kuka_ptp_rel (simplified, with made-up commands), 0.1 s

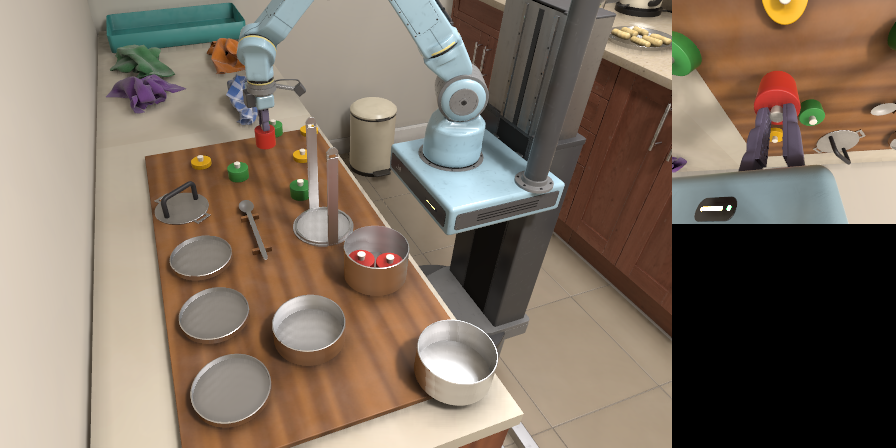R joints 24 30 8 110 -19 48 -30, 511 -149 960, 0 0 -100, -8 100 0, 15. Torso joints 527. Base. Camera 730 971 1544, -27 -74 -62, -94 34 0

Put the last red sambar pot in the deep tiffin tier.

PTP_REL {A1 -1.38, A2 -2.41, A3 0.62, A4 3.32, A5 0.27, A6 -1.40, A7 1.13}
GRIP(0.0)
